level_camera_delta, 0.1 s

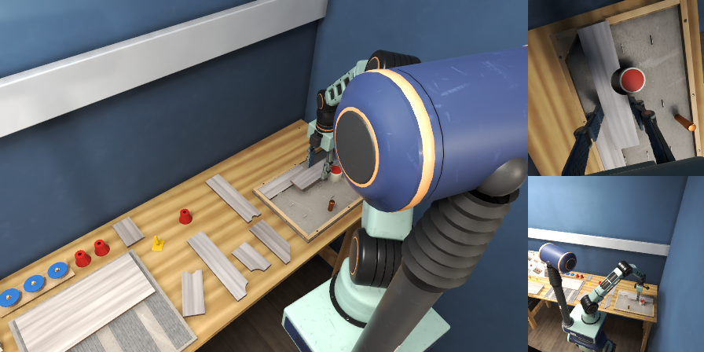R 223 922 928, 0 100 0, 66 0 -75, 56. Base. Camera 975, 3 72 69, 100 -4 0

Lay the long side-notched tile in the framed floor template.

R501499498500500500490
